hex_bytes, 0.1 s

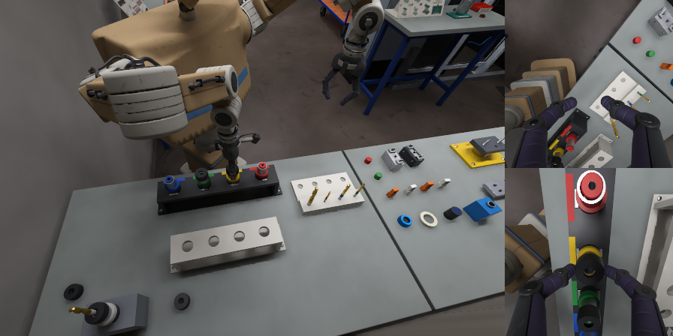R -55 586 428, 0 100 0, 17 0 -99, 36, tips 0 -25 146, 0 27 147. L 280 447 612, 0 100 0, 79 0 -61, 33, tips 0 25 146, 0 -25 147. Base. Camera 738, 2 81 59, 100 -2 0

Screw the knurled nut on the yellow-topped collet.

8027FC7F880580BA73D64800800800800800800800800800800800800BBB800800800800800800800800800
